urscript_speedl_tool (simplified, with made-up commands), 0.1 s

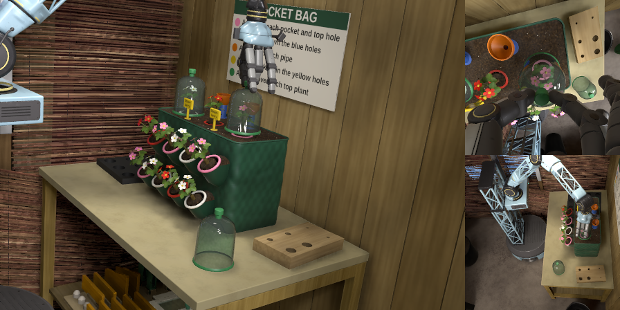R 75 230 1667, 0 100 1, 38 1 -92, 18, tips 0 -23 175, 30 95 176, 0 19 178, -30 102 174. Camera 682, 3 27 96, 99 -11 0

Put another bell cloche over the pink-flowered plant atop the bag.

speedl(in_tool([0.000, 0.001, 0.042, 0.00, 0.00, 0.00]), a=5)
rq_move(250)
set_thumb([0.000, 0.000, 0.000])
set_index([0.000, 0.000, 0.000])
set_middle([0.000, 0.000, 0.000])
set_ring([0.000, 0.000, 0.000])
